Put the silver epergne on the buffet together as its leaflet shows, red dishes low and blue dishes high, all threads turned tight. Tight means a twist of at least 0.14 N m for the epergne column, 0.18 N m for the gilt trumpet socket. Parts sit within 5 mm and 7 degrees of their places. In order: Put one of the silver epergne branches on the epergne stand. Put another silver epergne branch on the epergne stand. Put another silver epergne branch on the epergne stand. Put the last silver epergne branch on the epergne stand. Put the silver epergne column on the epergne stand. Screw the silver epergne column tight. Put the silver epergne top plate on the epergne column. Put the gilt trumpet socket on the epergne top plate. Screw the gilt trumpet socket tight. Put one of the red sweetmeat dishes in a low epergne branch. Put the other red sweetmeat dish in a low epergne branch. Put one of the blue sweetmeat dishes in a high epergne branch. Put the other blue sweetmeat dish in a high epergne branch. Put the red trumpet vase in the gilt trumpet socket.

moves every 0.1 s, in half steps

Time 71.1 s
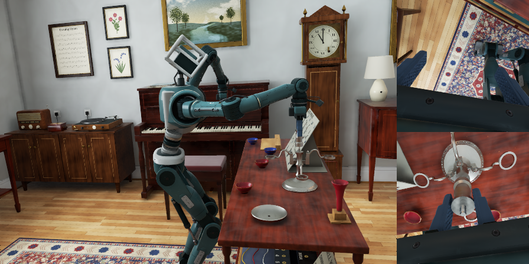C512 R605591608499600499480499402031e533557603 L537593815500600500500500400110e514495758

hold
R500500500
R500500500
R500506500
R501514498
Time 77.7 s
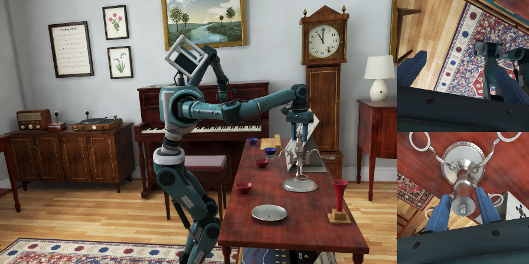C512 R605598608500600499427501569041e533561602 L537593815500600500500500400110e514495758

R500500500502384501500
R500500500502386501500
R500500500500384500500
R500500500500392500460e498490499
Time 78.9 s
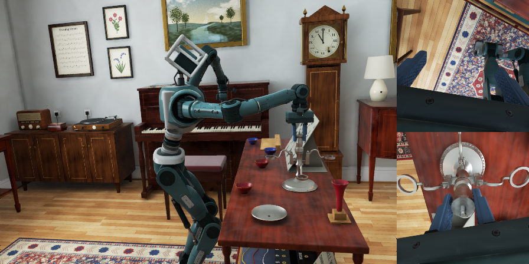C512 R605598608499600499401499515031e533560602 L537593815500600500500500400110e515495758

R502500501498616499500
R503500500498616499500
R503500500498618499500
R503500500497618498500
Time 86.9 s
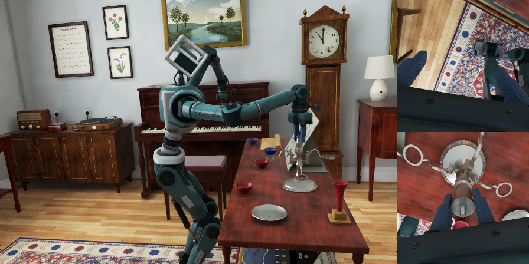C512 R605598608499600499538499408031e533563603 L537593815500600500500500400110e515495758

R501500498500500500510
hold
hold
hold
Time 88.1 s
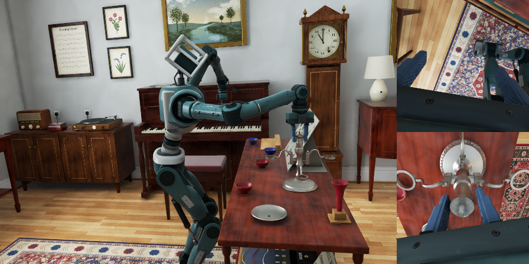C512 R605598608499600498599501512041e533562603 L537593815500600500500500400110e515495758

R500498500502384501500
R500500500502382501500
R500500500502382501500
R500500500500384500500
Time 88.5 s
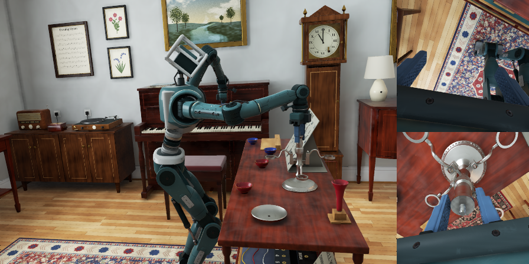C512 R605598608499600499556502583041e533562603 L537593815500600500500500400110e515495758

R499500502500384500500
R500500500502382501500
R500500500502382501500
R500500500502382501500
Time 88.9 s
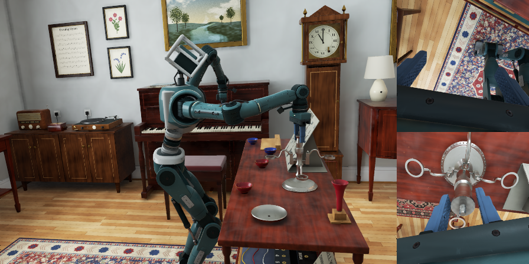C512 R605598608499600499474501596041e533561602 L537593815500600500500500400110e515495758

R500500500502384501500
R500500500502386501500
R500500500500384500500
R500500500500382500500
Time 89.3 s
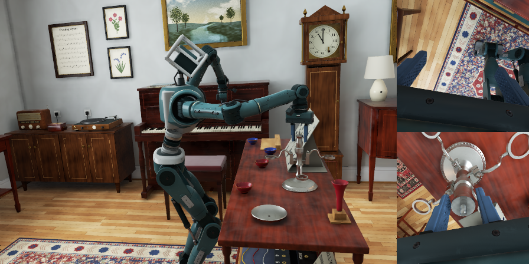C512 R605598608499600498410500544041e533561602 L537593815500600500500500400110e515495758

R500500500502384501500e498490499 Le500500500
R500500500502382501500
R500500497502392501460
R500500500502432501500
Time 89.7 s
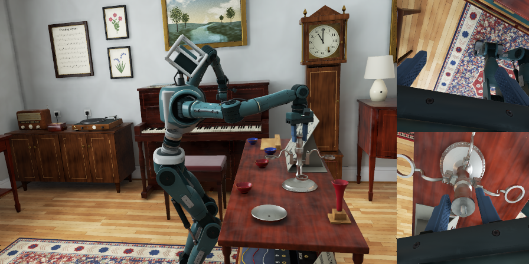C512 R605598608499600499406499466036e533559602 L537593815500600500500500400110e515495758

R500500500500474500500
hold
R500500500500508500500
R500500500500546500500
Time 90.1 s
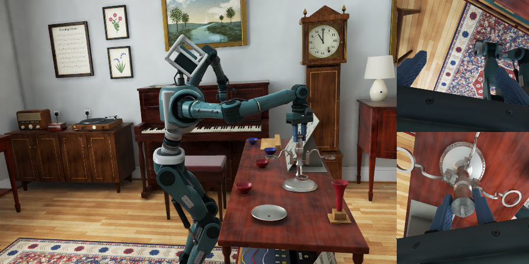C512 R605598608499600499406499467031e533559602 L537593815500600500500500400110e515495758

R502500501498586499500
R502500501498608499500
R502500501498610499500
R502500501498610499500
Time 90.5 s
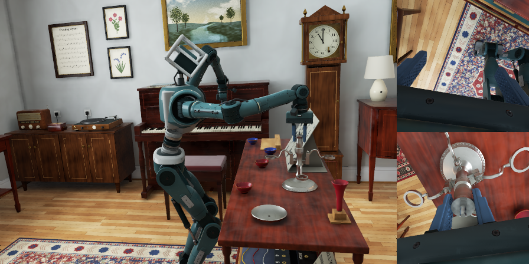C512 R605598608499600499409499542031e533560602 L537593815500600500500500400110e515495758

R502500501498610499500
R503500500498610499500
R503500500497610498500
R503500500497610498500
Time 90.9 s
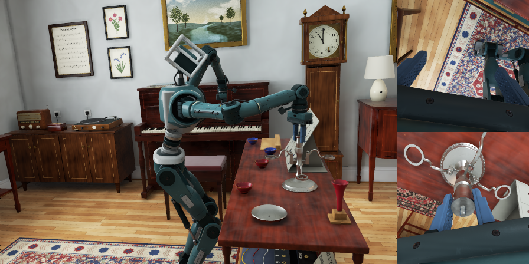C512 R605598608499600499467500595031e533561602 L537593815500600500500500400110e515495758

R503500500497612498500
R504500498497612498500
R504500498496610499500
R504500498496612499500
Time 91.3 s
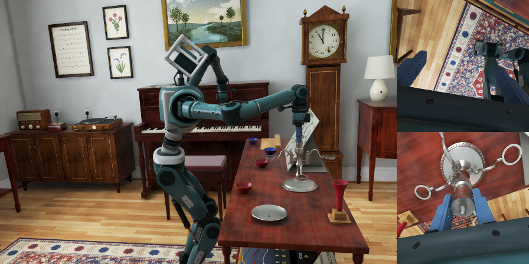C512 R605598608499600500537500593031e533562602 L537593815500600500500500400110e515495758

R504500498496612499500
R502500497496610499500
R502500497497610500500
R502500497497612500500e502496501
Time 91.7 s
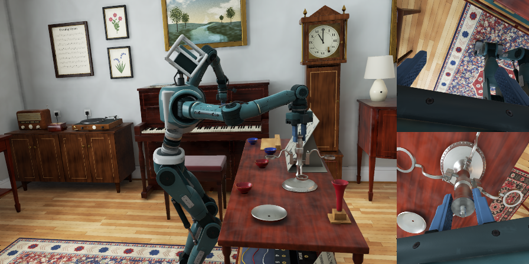C512 R605598608500600499596501527031e533563602 L537593815500600499500499400110e515495758

R502500497497610500500
R502500497497606500500
R501500498498600499500
R501500498500596500500
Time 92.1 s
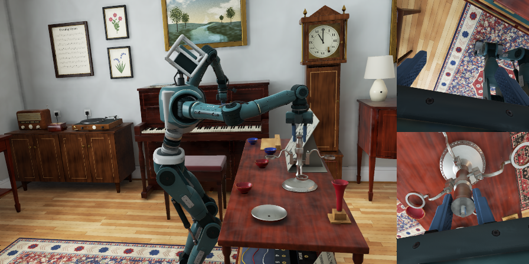C512 R605598608500600499589500455032e533562602 L537593815500600500500500400110e515495758

R501500498500590500500
R501500498500560500500
R500500497500524500500
hold
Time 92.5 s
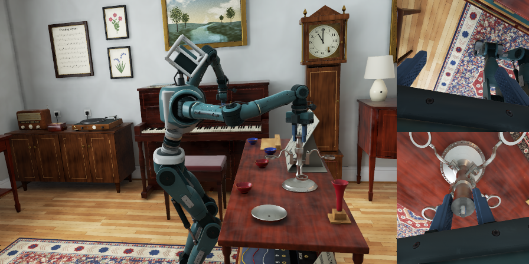C512 R605598608500600499570500428031e533563602 L537593815500600499500499400110e515495758

hold
R500500497499504502513
hold
hold
hold
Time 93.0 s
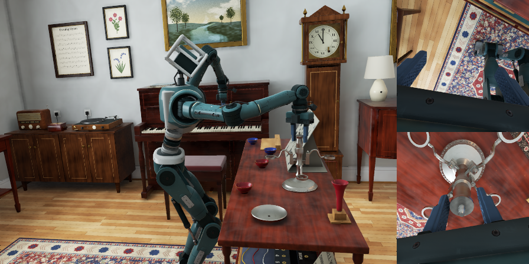C512 R605598608499600499568500427044e533563603 L537593815500600500500500400110e515495758

R502496501
R502478501
R500458500
R499442502
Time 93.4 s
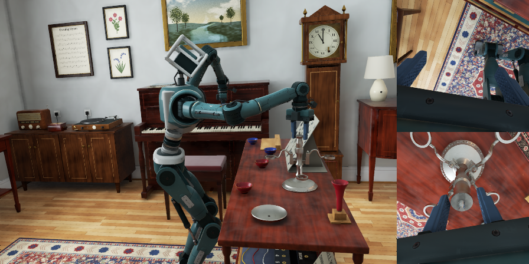C512 R605594608499600499568500427044e534561603 L537593815500600500500500400110e515495758

R495442496500496500474
R482456484503484502500e496472495
R467476467507470508500e478474483
R446490443510450513500e464474472
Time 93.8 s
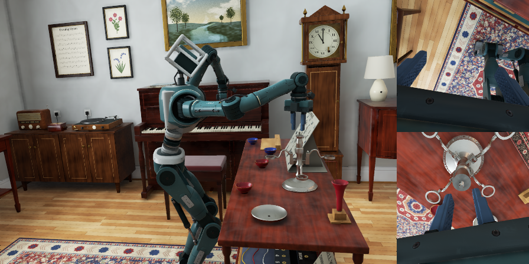C512 R601585605497600501576503435027e533555602 L537593815500600500500500400110e515495759

R427498425512434520500e456470468
R417504415512426524500e454466472
R417510415509422525500e460464476
R424528418503418528500e468480483
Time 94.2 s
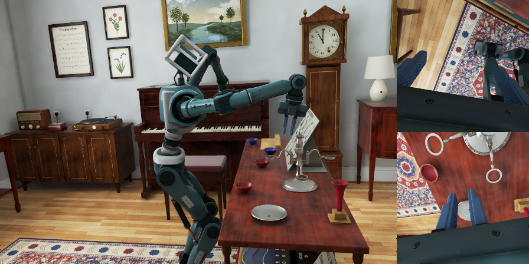C512 R585585588479598503596521482018e524549596 L537593815500600499500499400110e515495758

R431550423499414530500e471502482
R443576433495414529500e475520480
R455594444492416527500
R467602454487420523500
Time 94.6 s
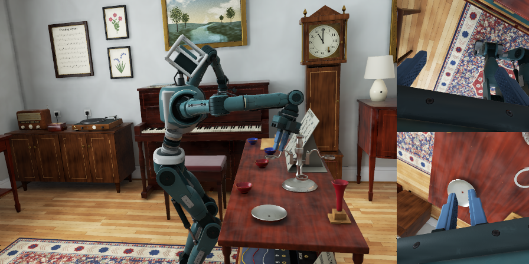C512 R572600574463591482583541539018e518551592 L537593815500600499500499400110e515495758

R472606458484422521500
R475608460482424519500
R480602461482428516500
R484596465484442511500
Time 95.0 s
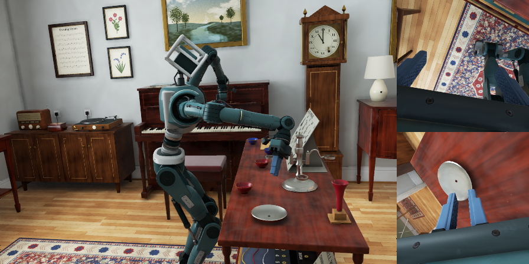C512 R566623565469581451543558569018e511558589 L537593815500600500500500400110e515495758

R488584473489460504500
R490562480493478502500
R494540485
R498520493
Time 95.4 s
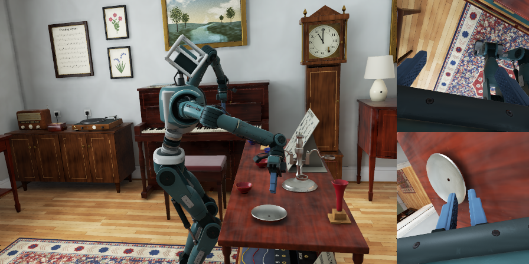C512 R564637560477577441528563572018e509562588 L537593815500600500500500400110e515495758

R501506498501500498500
hold
R500498500
R498502499
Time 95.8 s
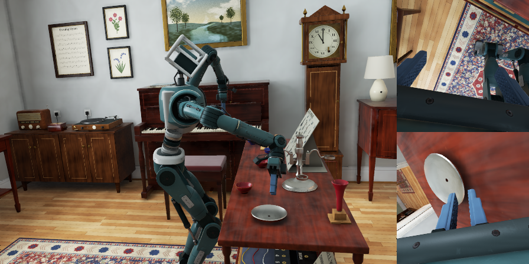C512 R564637560478578441528563573018e509562588 L537593815500600500500500400110e515495758

R497512490
R492526481
R489538471
R487542467e510504503
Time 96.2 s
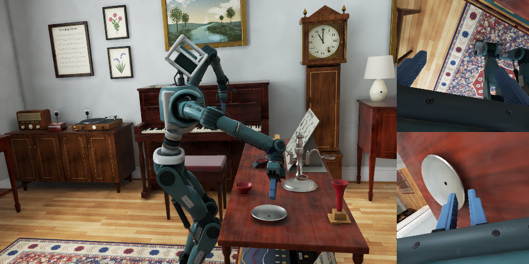C512 R563642556477578441528563573018e510563588 L537593815500600500500500400110e515495758

R488536473
R494524482
R496512492
R500504497
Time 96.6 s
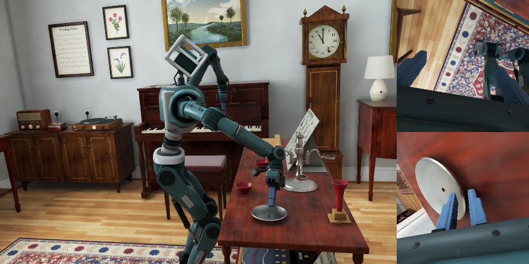C512 R561648552477578441528563573018e511564589 L537593815500600500500500400110e515495758

hold
R500500500500500500482
hold
hold
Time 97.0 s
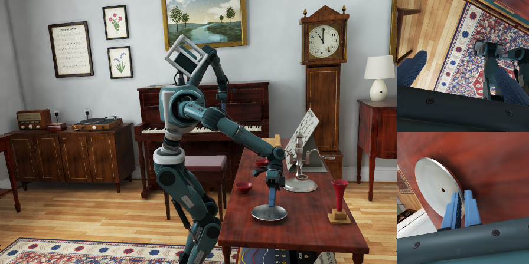C512 R561648552477578441528563573008e511564589 L537593815500600500500500400110e515495758

hold
R500500500
hold
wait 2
R503476502
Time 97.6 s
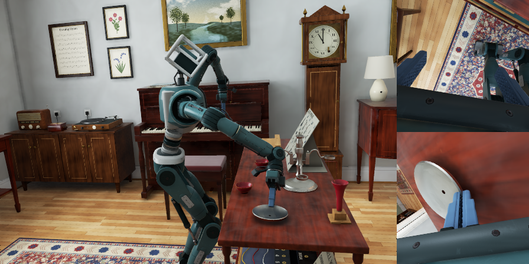C512 R561648552478578441528563573003e511564589 L537593815500600500500500400110e515495758

R506450505500496500500
R522420514500488500500
R536400525499480502500
R547392534497474500500
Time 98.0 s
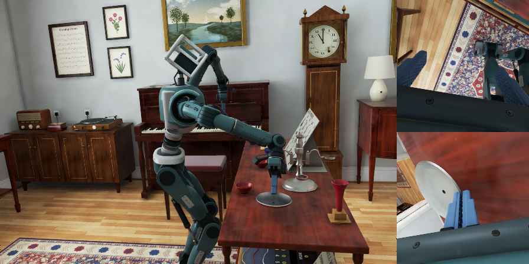C512 R565633555482578440522562575002e506561587 L537593815500600500500500400110e515495758

R547390537498472499500
R547392537500472500500
R550392537499472502500
R552390538499470502500
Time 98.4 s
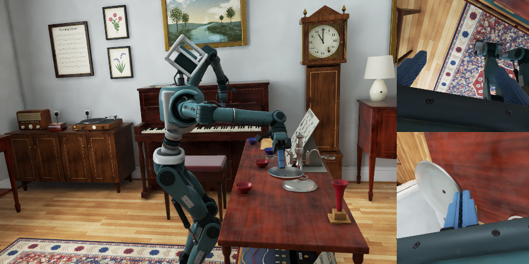C512 R576610563495578438506563578002e505557586 L537593815500600500500500400110e515495758

R550392539498470499500e512470507
R548394540498472499500
R548394543500472500500
R547402557500470500500
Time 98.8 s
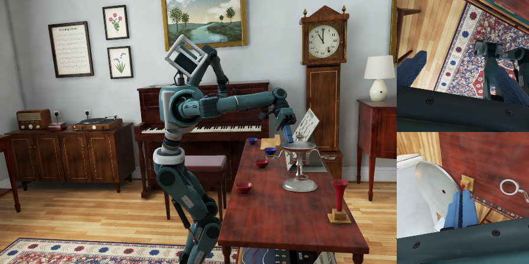C512 R586587571509578438489562577003e509551588 L537593815500600500500500400110e515495758

R545412573498468499500
R534438593497468500500
R526462609499468502500
R518482620500468500500e522474517
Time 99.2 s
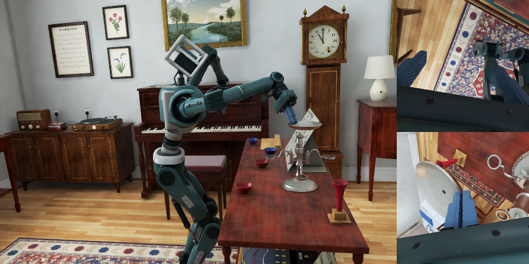C512 R594573590523578442471563572003e515545592 L537593815500600500500500400110e515495758

R512496618500472500500e524478518
R507510602500478500500
R506522581500482500500
R504530546501488498500
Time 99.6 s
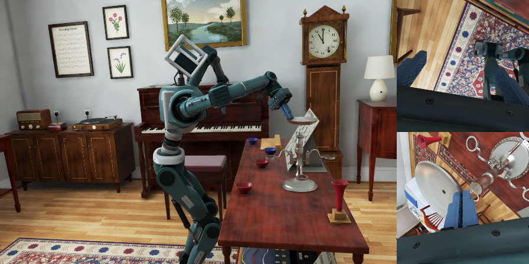C512 R597574612533578447458563566003e520542596 L537593815500600500500500400110e515495758

R502530520
R499520504
hold
hold
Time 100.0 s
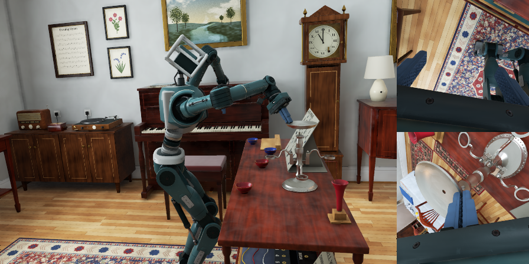C512 R597579615535578448457562565003e521543596 L537593815500600500500500400110e515495758

hold
R498508509500500497500
R497518520502500497500
R496522522502500497500
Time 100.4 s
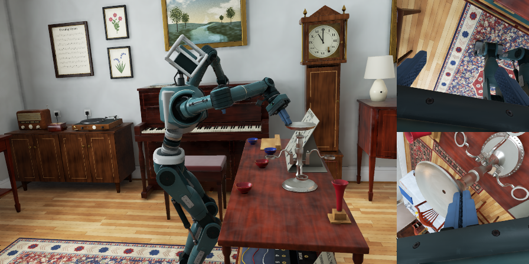C512 R597581618536578449458562566003e521544596 L537593815500600500500500400110e515495758

R496518518502500497500
R499518512
R499520504
R500522500
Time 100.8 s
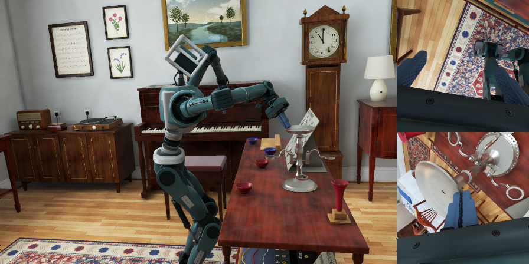C512 R596585620537578450459562567003e522545596 L537593815500600500500500400110e515495758

R500522500
R500512500
hold
hold
R500500500500500500514
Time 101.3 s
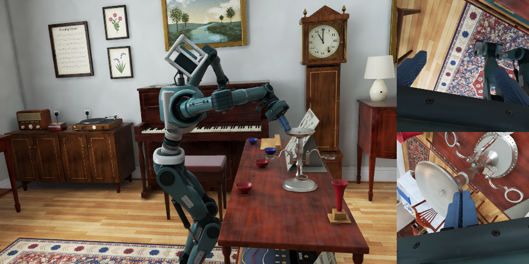C512 R596588619536578450458562567003e522546596 L537593815500600500500500400110e515495758

hold
hold
hold
R499498502
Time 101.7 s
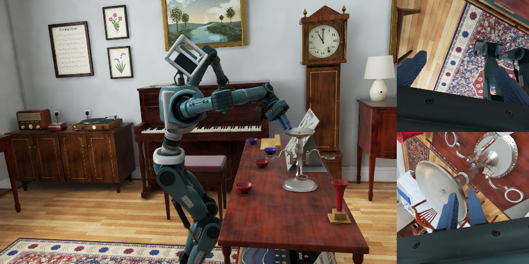C512 R596588619537578450459562567017e522546596 L537593815500600500500500400110e515495758

R494486508
R488472516500500500539
R489464517505498504500
R497460513509494507500
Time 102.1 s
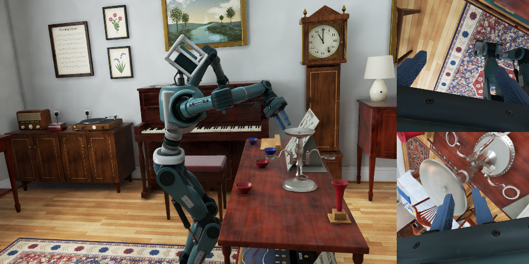C512 R595583622536579451458561567034e522544596 L537593815500600499500499400110e515495758

R513460503517488514500
R525466491524484518500e498484503
R535476484524482521500
R539488482521482522500
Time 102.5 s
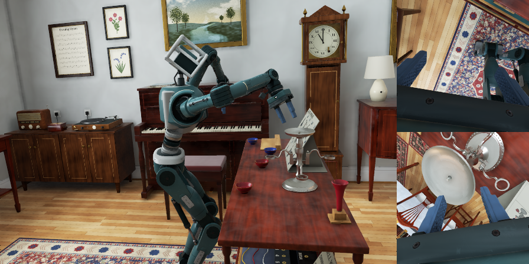C512 R599576621530590467444544570056e522541597 L537593815500600500500500400110e515495758

R534498486518486516500
R521500489511490509500
R509500495505496504500
hold
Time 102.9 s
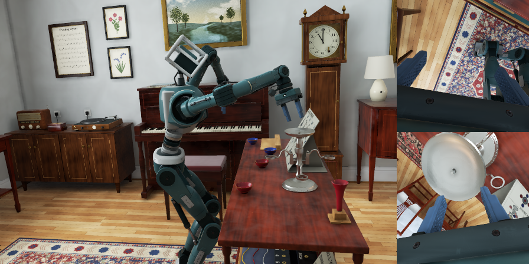C512 R604575618524594478435533569056e525541599 L537593815500600500500500400110e514495758

hold
hold
B500501501
B502505509
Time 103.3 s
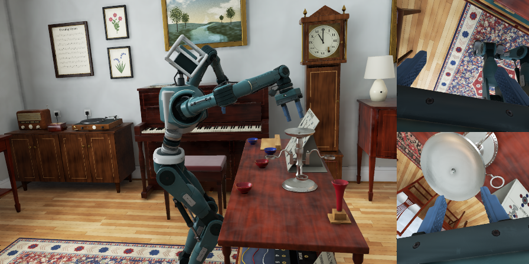C512 R604576619524594478435533569056e525541599 L537593816500600500500500400110e514495759

B505512524
B508521540
B510527551
B511531556
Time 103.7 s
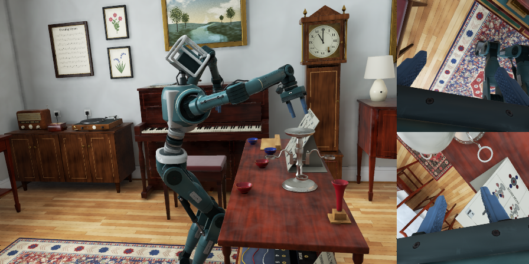C512 R618576647527594481427533560056e540541614 L527593833500600500512500401110e512495771

B510530555
B509526548
B507519536
B504510521
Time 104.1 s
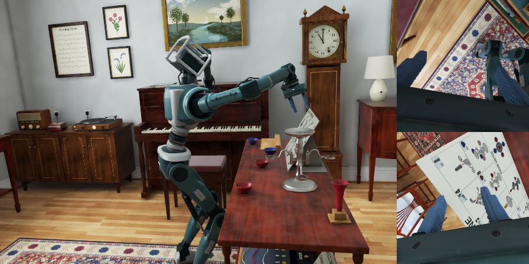C512 R629575678529594484420533550056e557541637 L514593851500600499525499403110e507495789

B502505511
B505507517
B511515535
B517523552
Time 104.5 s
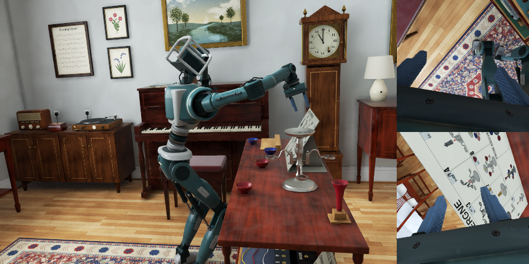C512 R635576693530594487417533545056e564541647 L507593858500600500532500405110e505495795

B520528561
B519529561
B517526555
B512518540
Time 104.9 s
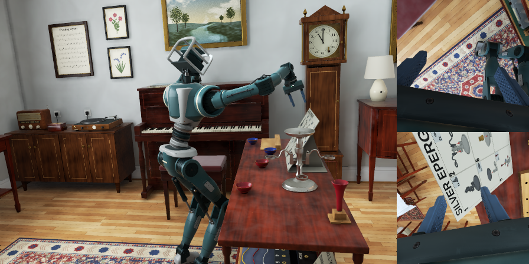C512 R643575737532594492410533529056e582541679 L489593877500600499548499412110e498495814

B507509522
B504504511
B508506519
B516513537
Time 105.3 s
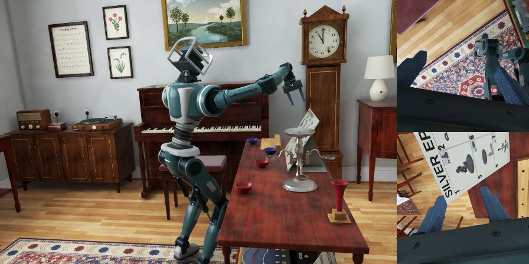C512 R645576749532594494409533524056e587541690 L483592880500600500553500415110e495495820

B523519553
B526522561
B526522560
B523519552
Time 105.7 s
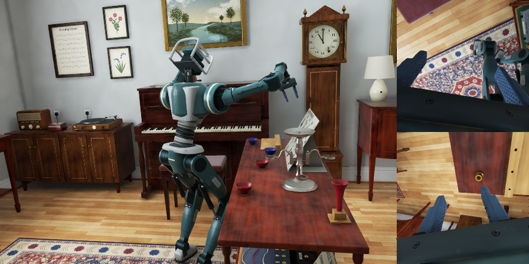C512 R648576789533594499406533510056e601541722 L468593893500600500566500424110e488495835

B516514537
B508507518
hold
hold
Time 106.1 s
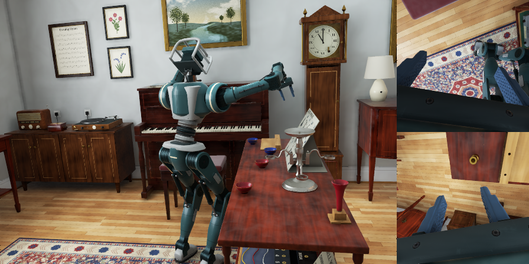C512 R647576806533594501406533503056e605541737 L460593898500600500571499429110e484495842

hold
hold
hold
hold
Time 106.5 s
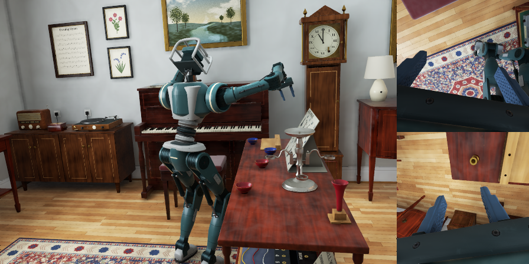C512 R647575806533594501406533503056e604541736 L460593898500600500570499429110e485495841

R504524501499498504500
R510550503500494510500
R519584505499492514500
R523608506498490519500
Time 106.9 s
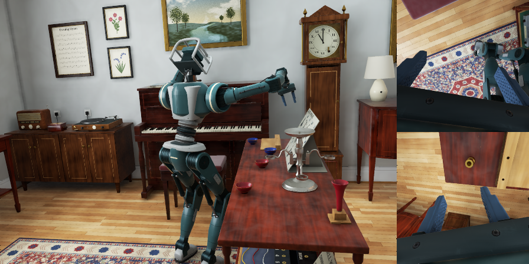C512 R649589806525597502403525499056e605545737 L460593898500600500570500429110e485495842

R524622508498488522500
R524620508498488522500
R523620506498488522500
R523622506497488520500
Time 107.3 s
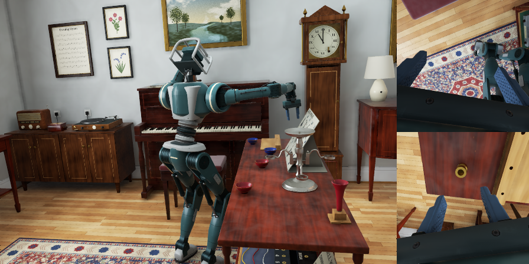C512 R654611808510599502401511491056e608554744 L460593898500600500570500429110e485495842

R521614506496488518500
R515602504497492513500
R509576502499496507500e499528534
R503548500e499514517
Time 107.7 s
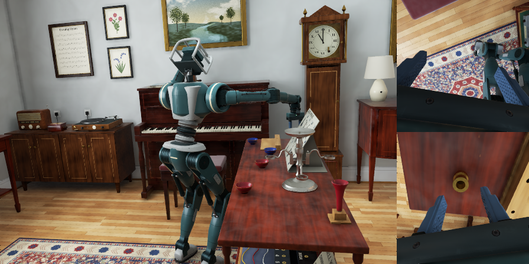C512 R658634808500600500401500484056e608564754 L460593898500600500570500429110e485495842

R500520500e500510503
R500508500e500504500
hold
hold
